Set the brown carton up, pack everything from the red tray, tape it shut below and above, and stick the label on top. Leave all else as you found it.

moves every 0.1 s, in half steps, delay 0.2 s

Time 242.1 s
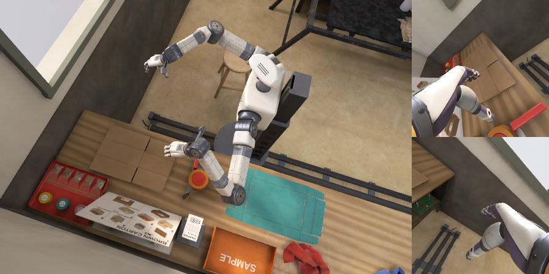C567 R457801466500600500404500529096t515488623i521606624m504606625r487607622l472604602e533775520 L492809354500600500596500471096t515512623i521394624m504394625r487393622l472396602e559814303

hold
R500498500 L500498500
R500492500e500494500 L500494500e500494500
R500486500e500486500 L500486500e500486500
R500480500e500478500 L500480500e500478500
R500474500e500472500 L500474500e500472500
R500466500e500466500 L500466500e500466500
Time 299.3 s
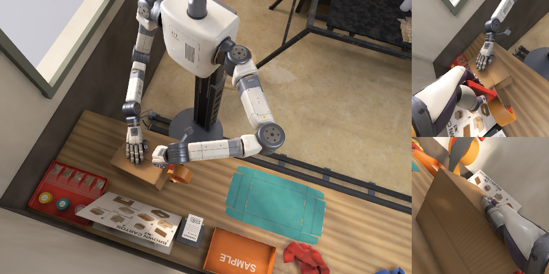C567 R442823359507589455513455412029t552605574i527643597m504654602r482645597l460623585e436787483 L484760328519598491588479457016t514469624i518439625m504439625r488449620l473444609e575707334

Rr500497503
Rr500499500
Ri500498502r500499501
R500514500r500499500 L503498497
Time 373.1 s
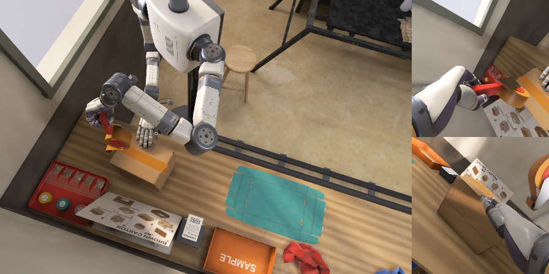C567 R454821381496593464490464407030t555604575i527644596m505654602r482645597l460623585e450790503 L428727353499590457591483461014t521468624i517437626m504441625r488448621l472444609e520707330

R442520531513510497500i500497503 B493512522
R442520531513510497500i500498502m498484515 Li497528488 B494513522
R444522530511508498500i500497504r500498502 B495513521
R450522527511508498500i500498502 B494511520
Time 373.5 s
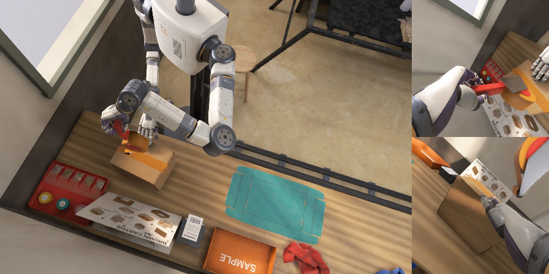C567 R454821381496593464490464407029t555604575i527643596m504654602r482645597l460623585e449789503 L442727346502590457593483468016t519468624i522437626m503440625r488448621l472444609e536707330

R454520526513508497500 B495510518
R460520527513508497500i500497503m499484515 B497510516
R463522521511506498500i500498503 B497508513
R472522516511504498500i500498504 B497506510
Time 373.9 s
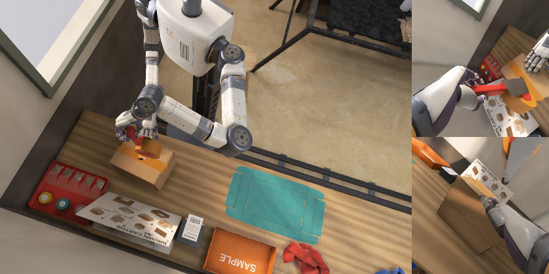C567 R454821381496593464491464407029t555604575i526643596m504654602r482645597l460623585e449788503 L454727341504590457595483473016t517469624i524438626m503439626r488448621l472444609e548707330

R478522514513504497500i500498503 Li496526488m501513494 B498505508
R485520510i500498503r501498502 B499503506
R491520505
Ri501498502m500483515
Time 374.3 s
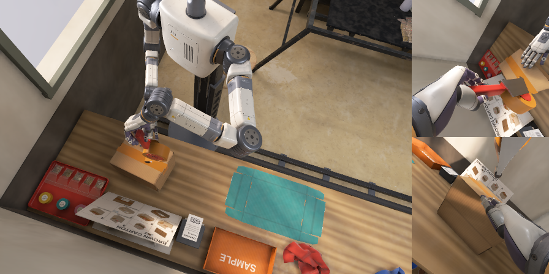C567 R454821381496593464490464407030t555604575i526643597m504654602r482645597l460623585e448787503 L461727338505590457596483476016t517469624i522438626m503439626r488448621l472444609e554707330

Ri501498502 Lt500463482i499528487
R497522503
hold
Rr500498503
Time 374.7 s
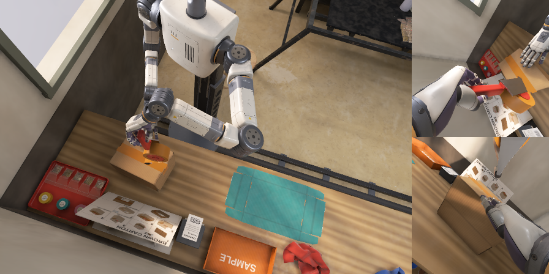C567 R454821381496593464491464407029t555604575i527643597m505653602r483645597l460623585e448787503 L461727338505590457596483476016t517469624i520437626m503439625r488448621l472444609e554707331

hold
hold
R499488498500500500500r500498502 L513516494504498499500t499464483
R496472498500500497500i499498502 L529538488508496501500
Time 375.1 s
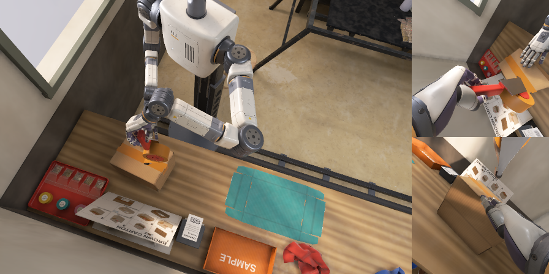C567 R454821381496593464491464407029t555604575i527643597m505653602r483645598l460623585e448787503 L461727338505590457596483476016t516469624i519437626m503439625r488448621l472444609e554707331

R486460499502504487500i499500500m498487510r500500499 L551560483513496502500
R472450501503508473500i500501499m499490507r500502498 L567574479515494503500
R447446503502516453500i500502498m500503498 L574582479518494503500
R425452504503522436500m501512490 L572584480518494503500
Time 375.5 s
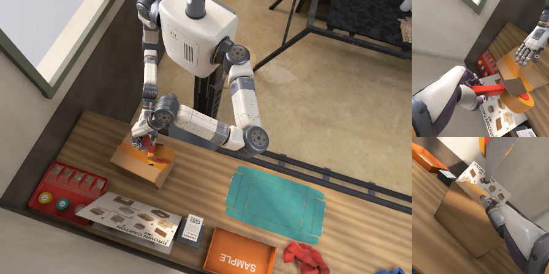C567 R452815381501593463487463408021t555604575i526642598m504637616r483643599l460623585e444787503 L469737336505593464596486478016t515469624i519438626m503439625r488448621l472444609e568714333

R406462502505526429500m501514488 L570584480518494503500
R400472497510528428500m501510491 L571598481521494500500t503459481m501511496
R406488492507528425500m500506494 L574616479523494496500t506457479i502523491
R419504488503526426500m500504496 L571626478523494493500
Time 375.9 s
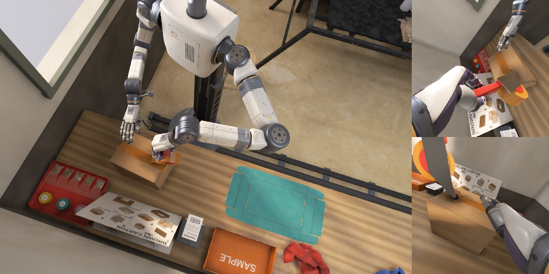C567 R437805382536585463458479412027t555604575i527643597m504647607r483645598l460623585e430783502 L484750332500597476598495481018t514472624i518439625m503441624r488448621l472444609e590717341

R437520491497520426500m500503497 L568622478523496490500
R459526496491516426500 L571610481521496490500t496460481i492532488
R489534502487514424500e529514491 L567596489512498492500t495459480i489532487m501505498
R513534502484512427500e552524481 L563588496502498496500
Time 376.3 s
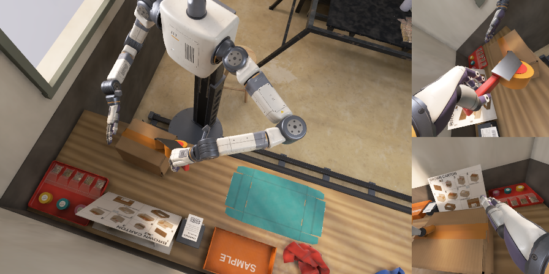C567 R422805380570556455440510420029t555604575i527644597m504653602r483645598l460623585e425781501 L499773327498600492599501487017t523471624i532433627m504444624r488448621l472444609e603717350

R526532499485508439500 L544582515483498499500t503458478i488525489m501509495r501506497
R523524496488506455500 L520568530466500500500t504459479i498522491m501511494r501509496
R513514497493504474500 L506544540463502503500
L501522538466502503500
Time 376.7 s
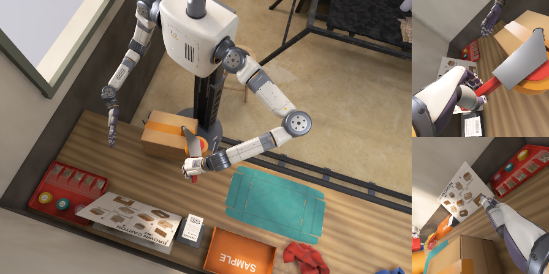C567 R425810379583512446445531422029t555604575i527644597m504653602r483645598l460623585e436786497 L511792328499599488599500489016t519471624i525438626m504442625r488445622l472444609e608716354

L503512537467500502500
L503514534467500502500
R502500499500500500500 L505518533467500505500i497523491m500509496r501505497
L505518533467500505500
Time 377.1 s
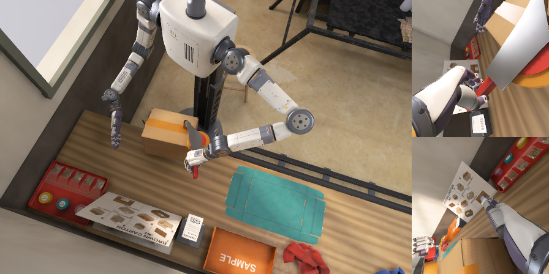C567 R426811379583505445447534423029t555604575i527644597m504653602r483645598l460623585e437786496 L511797335497593464599499489016t519470624i523438626m504442625r487446622l472444609e610716357

L503520534467500505500
L502532546464502504500m501510495r502508497e502554517
L504546554461500504500e504578529
L509558556471498504500
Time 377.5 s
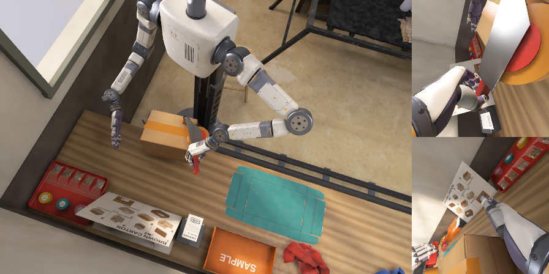C567 R426811379583505445447534423029t555604575i527644597m504653602r483645598l460623585e437786496 L512802342494583444599500488015t519469624i521437626m504441625r487445621l472444609e611722359

L508566552483500502500r500505498
L505576546492500499500t498460480r500501499
L509588538i499526489r499497501
L505588527
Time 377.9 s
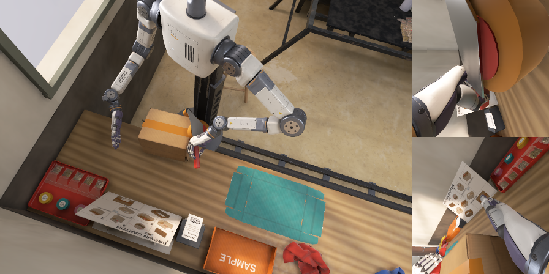C567 R426811379583505445447534423029t555604575i527644597m504653602r483645598l460623585e437786496 L513813354491573432599502488014t525468623i520436626m505443624r488451619l472444609e610737366

L502582524495500497500t495461480r500501500
L501580523496500498500i496524490r501507497
L503576519r501509496
L503566513
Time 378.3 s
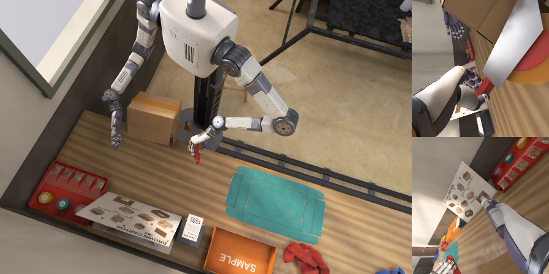C567 R426811379583505445447534423029t555604575i527644597m504653602r483645598l460623585e437786496 L514832360492571430599500488015t522469624i525437626m505441624r487444622l472444609e607751373

L502556509
L500540503e487520506
L501528502t499467485i497520493m500510496r502508496
L502518499500500500500t499485495i499509497m500504498r501504498
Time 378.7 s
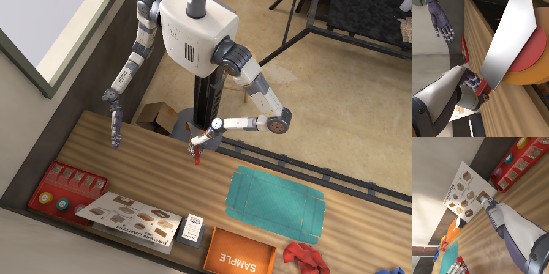C567 R426811379583505445447534423029t555604575i527644597m504653602r483645598l460623585e437786496 L514844363492570429599500488015t520469624i523437626m505440625r486444622l472444609e604758377

R500500500 Lt501501500i501499500m500500499r500501500l500499500
Lt501503500i501497500m500498499r500499499l500497500
Lt501504500i501495500m500496500r500496499l500495500
Lt499512500i500487499m500486500r499481499l499485500
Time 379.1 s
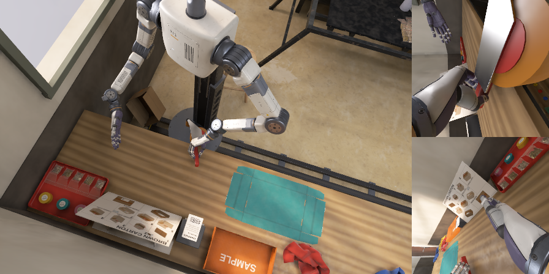C567 R426811379583505445447534423029t555604575i527644597m504653602r483645598l460623585e437786496 L514847363492571430599500488018t519471624i522436626m504439626r486443623l472444609e604759377

Lt497514500i499488499m500485500r501483499l500481500
Lt496510500i499492499m500489499r501489500
Lt497503500i499498500m500496500r501494500l501490500
hold
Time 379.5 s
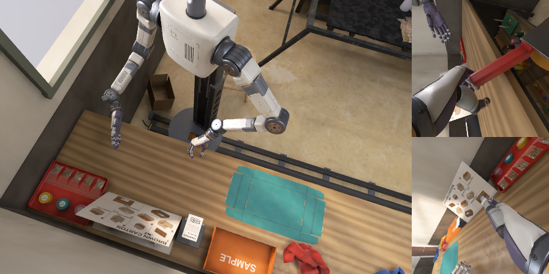C567 R426811379583505445447534423029t555604575i527644597m504653602r483645598l460623585e437786496 L514847363492570429599500488043t518482624i522424625m504426625r486427621l472427609e604759377

Ll500498500
L500488500
L500474500
L504452499
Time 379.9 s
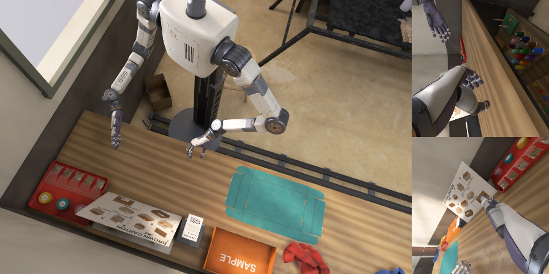C567 R426811379583505445447534423029t555604575i527644597m504653602r483645598l460623585e437786496 L514847363492571430599500488045t516483624i522423625m504424625r487423622l473421609e604758377

L510430499
L521416500
L533412501
L533426501
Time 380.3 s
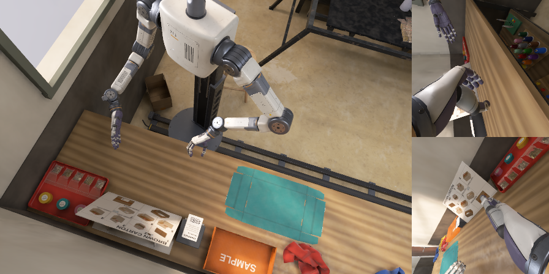C567 R426811379583505445447534423029t555604575i527644597m504653602r483645598l460623585e437786496 L516835363492571430599500488045t516483624i522423626m504424625r487423622l472421609e609749373

L524448500
L511472501
hold
hold
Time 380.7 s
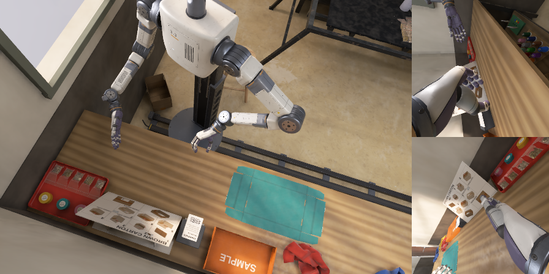C567 R426811379583505445447534423029t555604575i527644597m504653602r483645598l460623585e437786496 L522821363492571430599500488045t516483624i522423626m504424625r487423622l472421609e614738370

hold
L502500499
hold
hold
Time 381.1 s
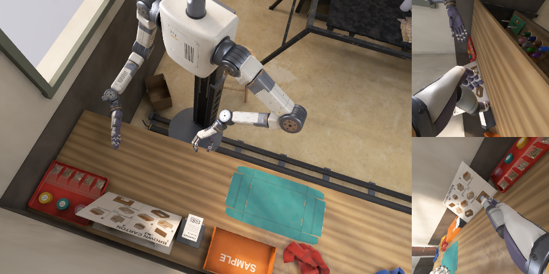C567 R426811379583505445447534423029t555604575i527644597m504653602r483645598l460623585e437786496 L522821363492571430599500488045t516483624i522423626m504424625r487423622l472421609e614738370

hold
hold
hold
B499503500
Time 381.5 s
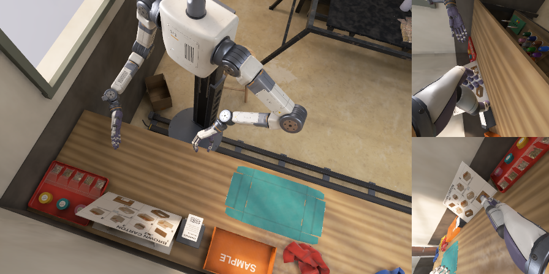C567 R426811379583505445447534423029t555604575i527644597m504653602r483645598l460623585e437786496 L522821363492571430599500488045t516483624i522423626m504424625r487423622l472421609e614738370

B495514500
B489529500
B485541500
B484544500
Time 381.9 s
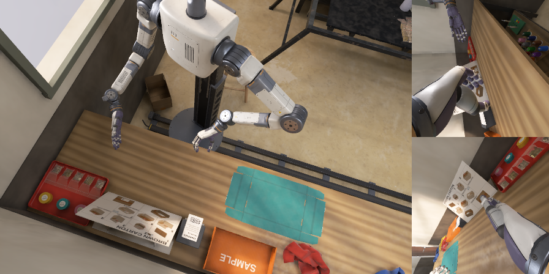C567 R429812378583504445447534423029t555604575i527644597m504653602r483645598l460623585e443786494 L525820362493570429599499488045t516483624i522423626m504424625r487423622l472421609e620738368

B486539500
B490527500
B496511500
hold
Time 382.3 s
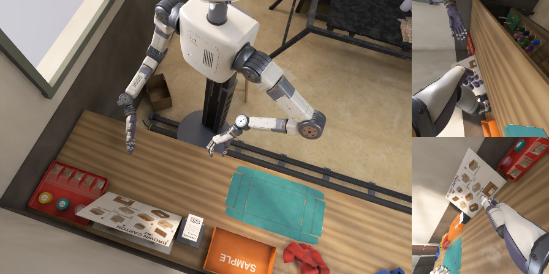C567 R450811371583506445446534423029t555604575i527644597m504653602r483645598l460623585e461786489 L546821356491571430599500488045t516483624i522423626m504424625r487423622l472421609e637738363

hold
hold
hold
hold
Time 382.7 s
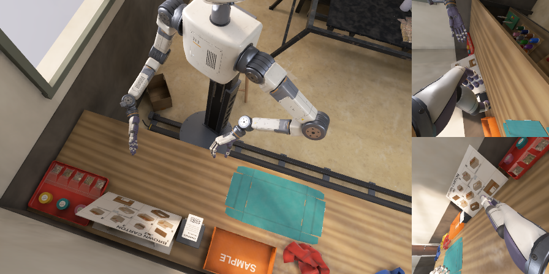C567 R448811372583504445447534423029t555604575i527644597m504653602r483645598l460623585e460786489 L544820356492571430599499488045t516483624i522423626m504424625r487423622l472421609e637738363

hold
hold
hold
hold
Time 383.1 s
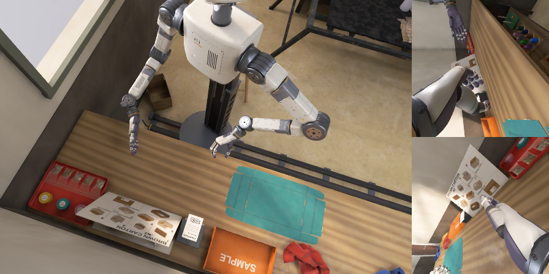C567 R450811372583505445447534423029t555604575i527644597m504653602r483645598l460623585e461786489 L546821356492571430599500488045t516483624i522423626m504424625r487423622l472421609e637738363

hold
hold
Rt503499500i500499501
Rt518483510i498492510m500495506r500498502
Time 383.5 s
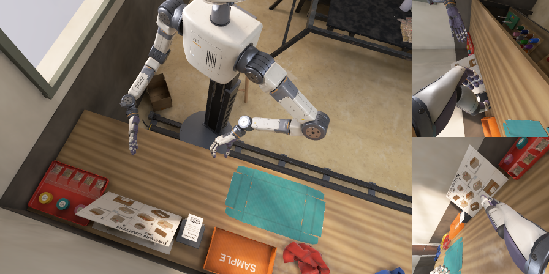C567 R449811372583505445447534423029t555604575i527644597m504653602r483645598l460623585e461786489 L545821356492571430599500488045t516483624i522423626m504424625r487423622l472421609e637738363

Rt522455528i496479519m500482515r501492508l502498504
Rt504426544i495471523m500467520r503482515l505492510
Rt462409542i496472518m500462517r504473519l509485515
Rt441422524i498480510r503478514l510484513
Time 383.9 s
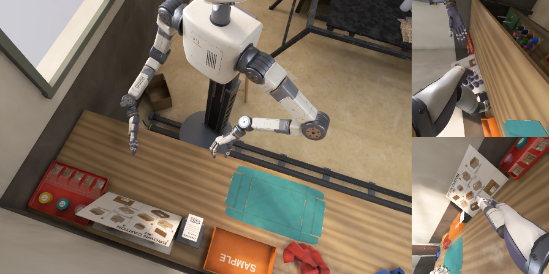C567 R449811372583505445447534423043t575579591i524631610m504643612r483640602l461622586e461786489 L545821356492571430599500488045t516483624i522423626m504424625r487423622l472421609e637738363

Rm499484504r502483508l507490508
Rt474478497m499493501r501488504l503496503
Rt490492497
Rt496497499m500499500
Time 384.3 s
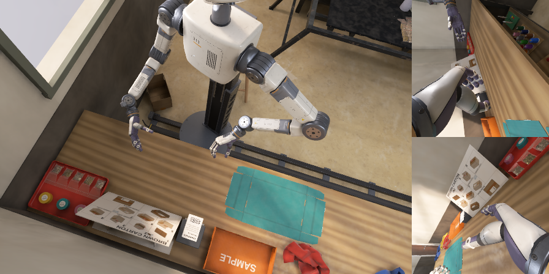C567 R449811372583505445447534423096t521492625i521606624m504609625r487613620l471605602e461786489 L545821356492571430599500488045t516483624i522423626m504424625r487423622l472421609e637738363

hold
hold
Rr500499500
R500494503499500498500t500508502i500488502m500491500r500491500l500494503 L506504500499498498500
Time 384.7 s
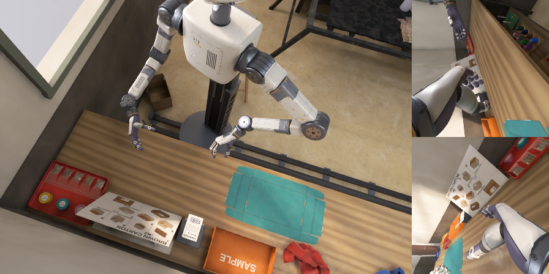C567 R449811372583505445447534423096t515487623i521605624m504607625r487608621l472605602e461786489 L545821356492571430599500488045t516483624i522423626m504424625r487423622l472421609e637738363

R498472513497496490500t500512502i500483502m500488500r500487500l501491505 L523518499499496493500
R497446527493494480500t500512501i500485501m500489500r500488500 L547534499497492484500
R494420545488490471500t500511500i500489500m500489500r500487500l500494503 L572550501493488477500
R494402558484486469500t500510500i500497500m500489500r500494500l500492503 L589558505492486472500
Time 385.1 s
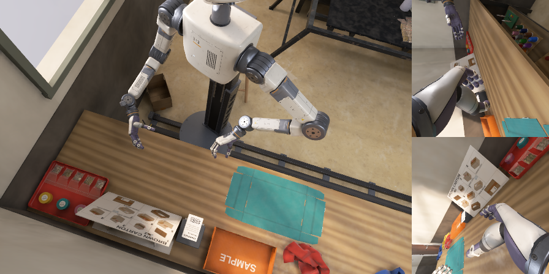C567 R449807373584499446450535421084t515496625i521592626m504597625r487597621l472598605e460786491 L549823356496570429599496491045t516483624i522423626m504424625r487423622l472421609e637738363

R491396566482484470500t500506500i500501500m500499500r500494500l500492503 L599558507494484468500
R490400574482484473500t500512500i500493500m500498500r500496500l500493502 L603554512495484467500
R490406580482484479500t500503500i500497500m500497500 L604548516494486468500
R494412587483482483500t500512499i500494499m500493499 L606544519493488467500
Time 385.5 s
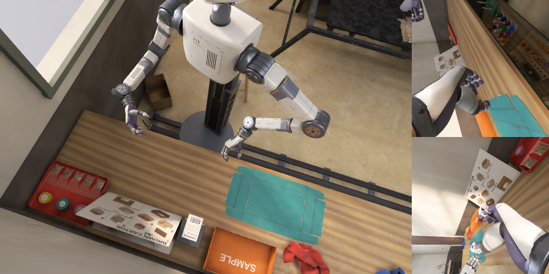C567 R447785387586476456465536413067t515507625i521587626m504589626r487588621l472589609e459783500 L569835357519565427597475502045t516483624i522423626m504424625r487423622l472421609e639740367

R494418595482482489500t500498500i500502500m500496500 L605536523494488466500
R494424600482484494500i500502500 L609530528496490464500
R494432606482486500500 L610522529496490464500
R494440613480490507500 L611518531496490464500
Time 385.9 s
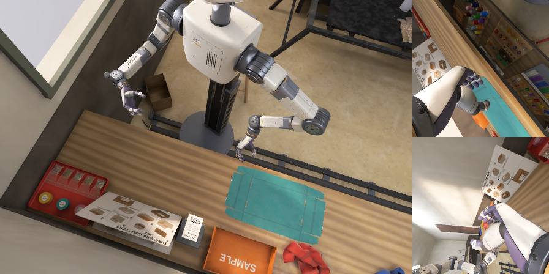C567 R446766406587462470480527406054t515514625i521583625m504584625r488585621l472587610e458778512 L593843361540555427587452512045t516483624i522423626m504424625r487423622l472421609e640741371

R494450619481494514500 L609510535496492464500e505506515
R495462623483500520500 L609504538494494463500
R489476628483508526500 L609498538496494461500
R483490628485518531500 L602492539497494466500
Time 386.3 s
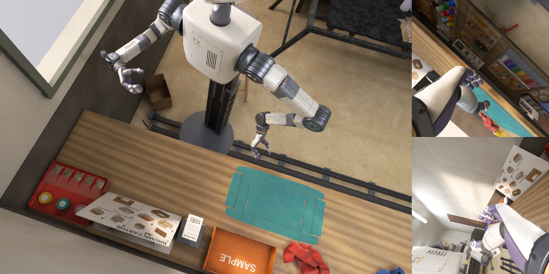C567 R444754431592465480484514402059t515510625i521584626m504584626r488585621l472587610e463771526 L618846369557539428570431518045t516483624i522423626m504424625r487423622l472421609e642742375

R478506630487528537500 L586490532498496470500
R471522628488538542500 L562492523499498477500
R464538624494546545500 L532496512
R459550617499552545500
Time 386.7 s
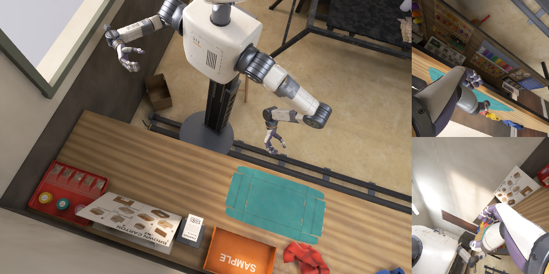C567 R440753458593486467466498406059t515510625i521584626m504584626r488585621l472587610e477766536 L638844377567522429551417522045t516483624i522423626m504424625r487423622l472421609e643743379

R458558613505554543500
R458564607511552541500e557494499
R462568606518550540500e548494498
R466570608523550539500e544496496
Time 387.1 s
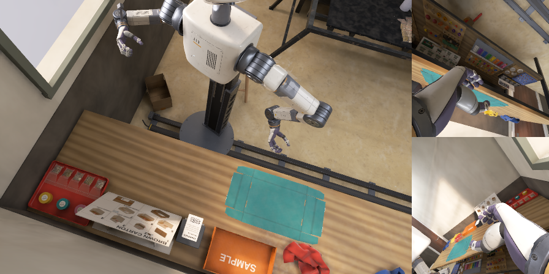C567 R431765481574514435437483424059t515510625i521584626m504584626r488585621l472587610e491765537 L641843378568521429549415522045t516483624i522423626m504424625r487423622l472421609e643743379

R474570604526546533500
R482570605530542529500
R489570607536538527500
R496568609539534524500
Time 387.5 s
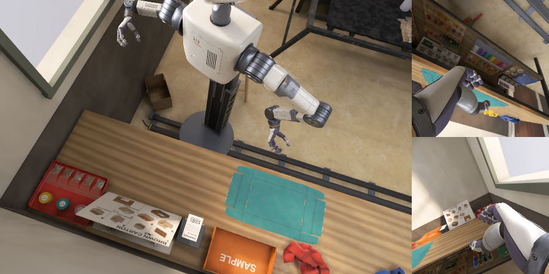C567 R423780503540543419420474446059t515510625i521584626m504584626r488585621l472587610e500764536 L641844378568521429549415522045t516483624i522423626m504424625r487423622l472421609e643743379

R506564611541530520500
R515562609541528517500
R522558608543524513500
R530556606543520510500
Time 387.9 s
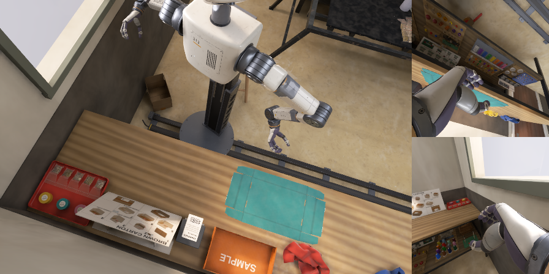C567 R421795527512569429413473459059t515510625i521584626m504584626r488585621l472587610e507762536 L641843378568521429549415522045t516483624i522423626m504424625r487423622l472421609e643743379

R539550604546518508500
R548548604548516504500
R555542601545512501500
R562538600546510498500
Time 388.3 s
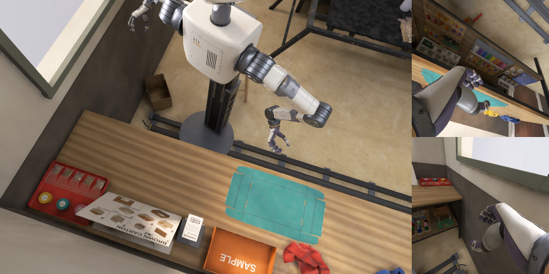C567 R427807551497589454409478465059t515510625i521584626m504584626r488585621l472587610e513759535 L641843378568521429549415522045t516483624i522423626m504424625r487423622l472421609e643743379

R568532594544506493500
R569528586542504490500
R556522568533504493500e519498489
R538514547523504496500e510508487
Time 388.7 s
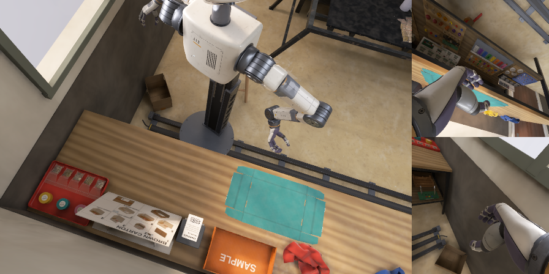C567 R441816574498599486406493465059t515510625i521584626m504584626r488585621l472587610e520755535 L641843378568521429549415522045t516483624i522423626m504424625r487423622l472421609e643743379

R518508521511502498500
R505502506504500499500
hold
hold
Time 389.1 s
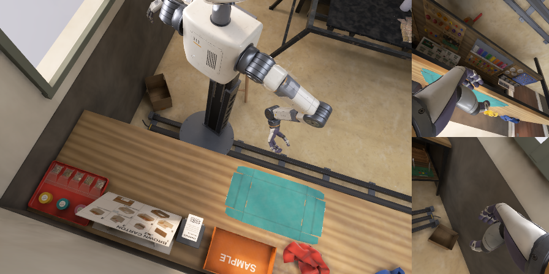C567 R448818583500600500406500467059t515510625i521584626m504584626r488585621l472587610e521756534 L641844378568521429549415522045t516483624i522423626m504424625r487423622l472421609e643743379

hold
hold
L500498503
L501498504
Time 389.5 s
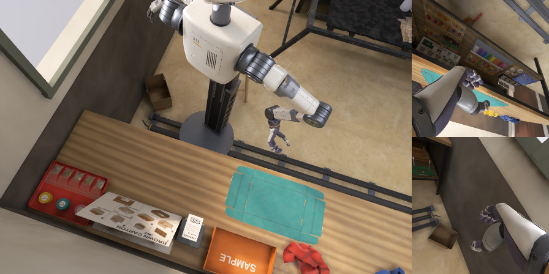C567 R448818583500600500406500467059t515510625i521584626m504584626r488585621l472587610e521756534 L641844378568521429549415522045t516483624i522423626m504424625r487423622l472421609e643743379

hold
hold
hold
L500502500
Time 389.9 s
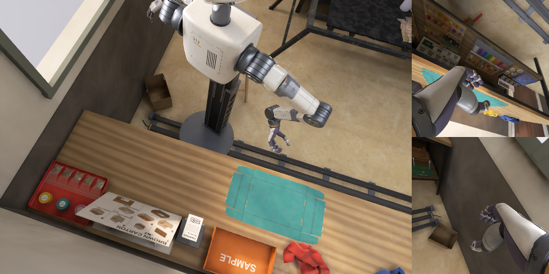C567 R448818583500600500406500467059t515510625i521584626m504584626r488585621l472587610e521756534 L641843378568521429549415522045t516483624i522423626m504424625r487423622l472421609e643742379

R500504500 L500506500
R500512500e500514500 L499512498e497514497
R500522500e500524500 L499520498e499522496
R500528500e500530500 L500526500e500528497
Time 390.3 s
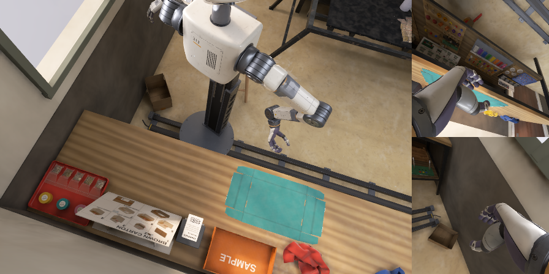C567 R448819583500600500406500467059t515510625i521584626m504584626r488585621l472587610e521757534 L641844378568521429549415522045t516483624i522423626m504424625r487423622l472421609e643744379

R500532500e500534500 L500532500e500534500
R500540500e500540500 L500540500e500540500
R500546500e500544500 L500546500e498546501
R500554500e497548500 L500554500e498552504
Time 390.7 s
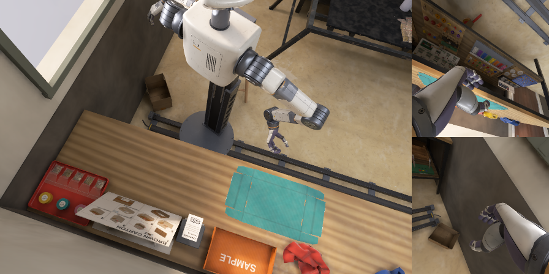C567 R448826583500600500406500467059t515510625i521584626m504584626r488585621l472587610e521764534 L641851378568521429549415522045t516483624i522423626m504424625r487423622l472421609e643751379

R500552500e497546500 L500552500e498550504
R500546500e499544498 L500546500e498544501
R500542500e500542500 L500542500e500542500
R500540500e500542500 L500540500e500542500
